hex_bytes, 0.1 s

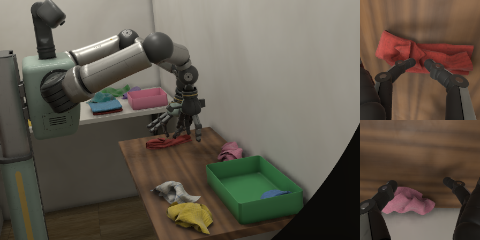R -3 582 1821, -1 100 1, -36 -1 93, 79, tips 0 -49 145, 23 101 131, 0 48 147, -23 101 131. L -98 644 2041, -34 94 -5, 92 34 21, 14, tips 0 17 145, 23 -102 130, 0 -15 147, -23 -96 135. Base. Camera 686, -3 27 96, 100 9 0

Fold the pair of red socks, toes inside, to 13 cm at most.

8008008008008008005D58008008008008008008008008008008008008018057F8800800800DFF800800800800800800800800800800800800800800800
